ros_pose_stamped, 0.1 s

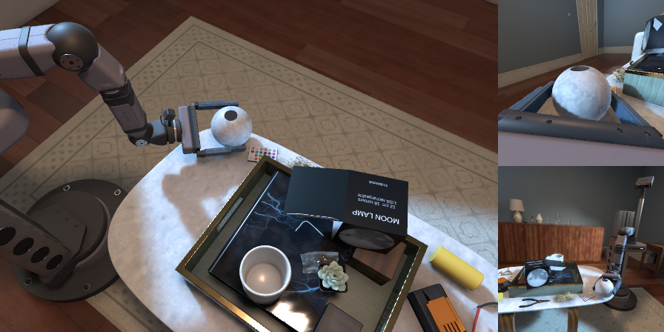R 501 -426 485, 71 -68 -17, -70 -67 -26, 128. Camera 29 -801 1287, 41 29 -86, 56 -83 -1
pose: {position: {x: 0.5009, y: -0.4263, z: 0.4854}, orientation: {x: 0.667, y: -0.375, z: 0.624, w: 0.158}}
gripper: {position: 0.1280}

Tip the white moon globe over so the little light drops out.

pose: {position: {x: 0.5022, y: -0.4270, z: 0.4844}, orientation: {x: 0.668, y: -0.376, z: 0.623, w: 0.158}}
